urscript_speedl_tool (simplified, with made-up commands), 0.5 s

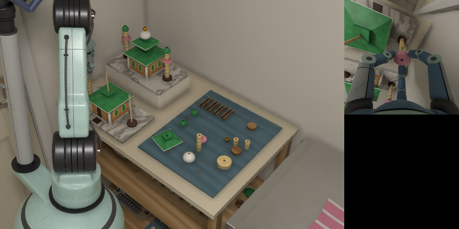R -332 1004 1370, 0 100 0, -63 0 77, 35, tips 0 -24 147, 22 13 146, -24 14 146. Base. Camera 1180, 0 67 74, 100 0 0

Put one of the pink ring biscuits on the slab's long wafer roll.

speedl(in_tool([-0.001, -0.001, 0.105, 0.00, 0.00, 0.00]), a=5)
rq_move(218)
set_thumb([0.000, 0.000, 0.000])
set_index([0.000, 0.000, 0.000])
set_middle([0.000, 0.000, 0.000])
set_base([0.000, 0.000, 0.000])
